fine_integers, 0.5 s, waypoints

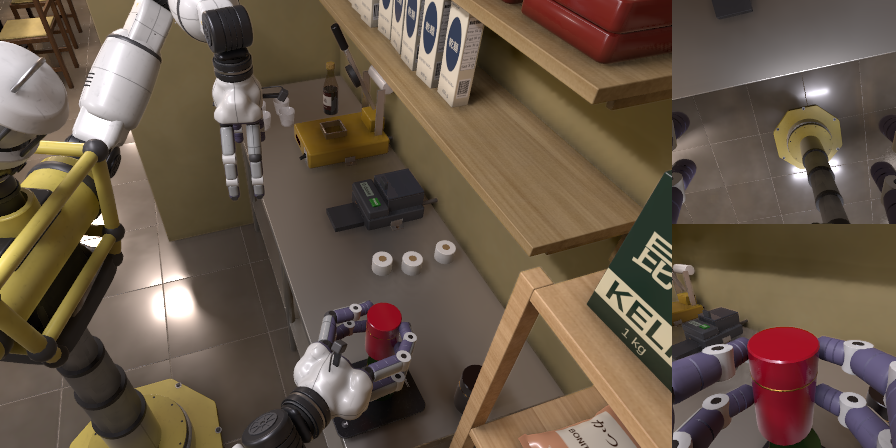R 835 -63 247, 49 85 -20, 87 -50 1, 63, tips 29 -44 234, 29 44 233, -29 45 234, -29 -45 234. L 472 323 370, 0 0 -100, 20 -98 0, 202, tips 29 117 235, 29 -117 235, -29 -117 235, -29 117 235. Camera 801 -651 1123, -8 71 -70, 99 11 0
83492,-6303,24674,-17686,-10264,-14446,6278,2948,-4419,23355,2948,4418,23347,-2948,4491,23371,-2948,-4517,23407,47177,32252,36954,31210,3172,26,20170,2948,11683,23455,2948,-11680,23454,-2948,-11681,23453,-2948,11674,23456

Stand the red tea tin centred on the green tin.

84026,-8184,21811,-17555,-10135,-14483,4816,2934,-1818,22602,2948,519,22125,-2948,550,22064,-2948,-463,22076,47183,32192,36939,31253,3167,-7,20170,2948,11683,23455,2948,-11680,23454,-2948,-11681,23453,-2948,11675,23456
